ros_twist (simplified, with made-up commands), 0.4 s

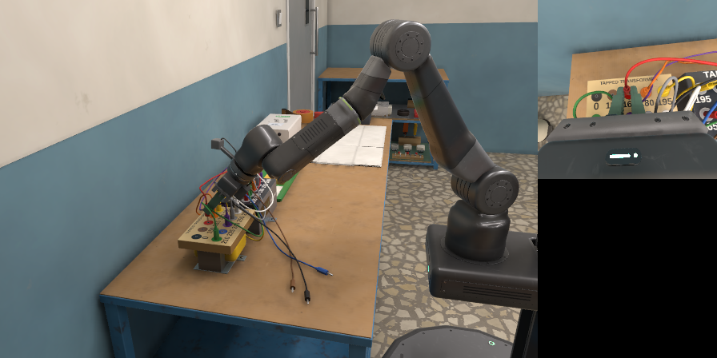R 718 199 140, 65 2 -76, 0 -100 -3, 11. Base. Camera 294 1139 628, 25 -89 -38, -96 -26 -3

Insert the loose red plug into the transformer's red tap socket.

twist: {linear: {x: 0.001, y: 0.000, z: -0.039}, angular: {x: 0.00, y: 0.00, z: 0.00}}
gripper: {position: 0.000}
cmd_vel: {linear: {x: 0.000, y: 0.000}, angular: {z: 0.000}}
